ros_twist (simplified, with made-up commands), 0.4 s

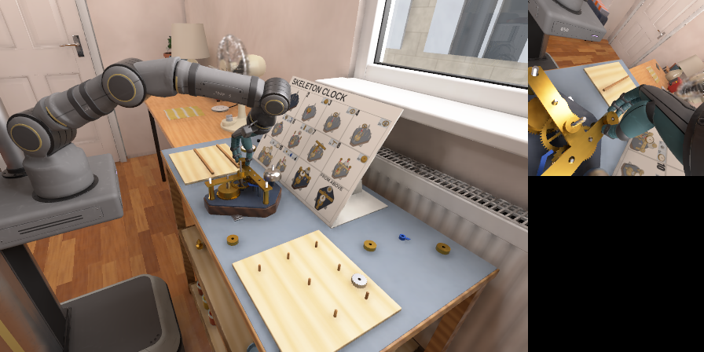R 495 -177 91, 0 0 -100, -24 97 0, 21, tips 13 21 105, 20 54 106, 5 55 106. Base. Camera 222 -797 428, 42 76 -50, 88 -48 1

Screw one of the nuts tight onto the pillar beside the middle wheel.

twist: {linear: {x: 0.000, y: -0.001, z: 0.001}, angular: {x: 0.00, y: 0.00, z: -1.72}}
gripper: {position: 0.004}
thumb: {thumb_x: 0.001, thumb_y: 0.011, thumb_z: -0.003}
index: {index_x: -0.002, index_y: -0.007, index_z: -0.005}
middle: {middle_x: 0.000, middle_y: -0.007, middle_z: -0.003}
cmd_vel: {linear: {x: 0.000, y: 0.000}, angular: {z: 0.000}}
